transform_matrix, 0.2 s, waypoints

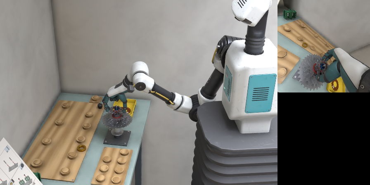R 479 -302 153, 0 -1 -100, 97 -25 1, 60, tips 17 9 125, 21 84 125, 4 83 126, -10 40 66, -22 39 59. Base. Camera 495 1291 1208, -6 -85 -52, -100 7 0
matrix: 0.246 0.969 0.005 0.479 0.969 -0.246 -0.012 -0.302 -0.011 0.008 -1.000 0.153; gripper: 0.060; thumb: 0.017 0.009 0.125; index: 0.021 0.084 0.125; middle: 0.004 0.083 0.126; ring: -0.010 0.040 0.066; little: -0.022 0.039 0.059
base: 0.000 0.000 0.000

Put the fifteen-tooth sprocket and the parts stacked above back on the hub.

matrix: 0.253 0.967 0.005 0.479 0.967 -0.253 -0.011 -0.300 -0.009 0.008 -1.000 0.153; gripper: 0.045; thumb: 0.016 0.018 0.125; index: 0.021 0.082 0.125; middle: 0.004 0.077 0.126; little: -0.021 0.039 0.060
